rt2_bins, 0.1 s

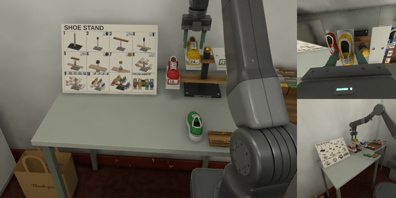R 690 100 218, 0 2 -100, -1 -100 -2, 55. Base. Camera -324 223 687, 80 5 -60, 6 -100 0

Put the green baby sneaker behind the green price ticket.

0 126 128 139 128 128 132 128 128 128 128
